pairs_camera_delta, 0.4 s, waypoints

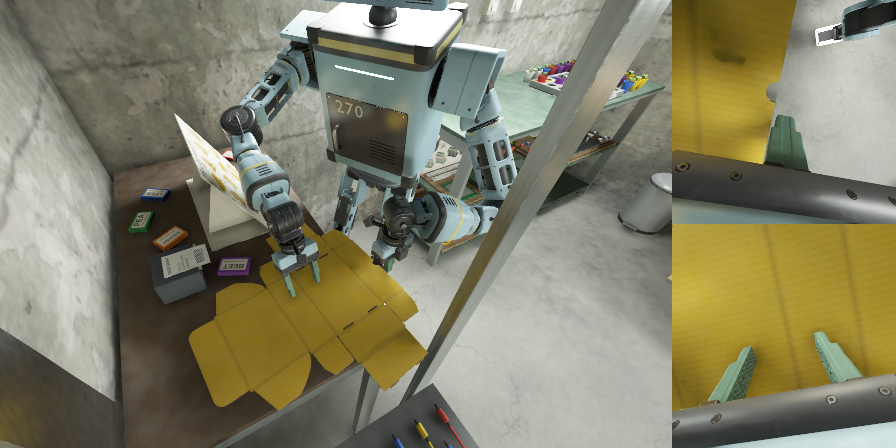R -87 166 839, 17 86 48, -80 40 -44, 69. L 153 127 901, -1 73 69, 81 -40 43, 0. Base. Camera 719, 2 -72 -69

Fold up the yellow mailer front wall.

R: position x=+0 y=+7 z=+13 rotation rx=+0.4 ry=+0.1 rz=+0.1 grip=+1 | L: position x=-12 y=+4 z=-7 rotation rx=+0.2 ry=-0.2 rz=+0.2 | base forward=+0 left=+0 turn_left=+0.0
